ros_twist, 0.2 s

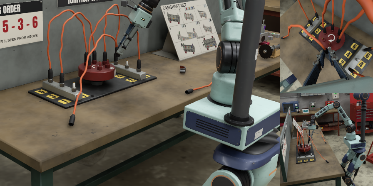R 577 -51 172, 29 39 -87, 81 -59 0, 17. Base. Camera -655 1306 659, 60 -72 -35, -76 -65 5

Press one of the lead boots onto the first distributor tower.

twist: {linear: {x: 0.056, y: 0.026, z: -0.005}, angular: {x: 0.18, y: -0.14, z: -0.65}}
gripper: {position: 0.000}
cmd_vel: {linear: {x: 0.000, y: 0.000}, angular: {z: 0.00}}
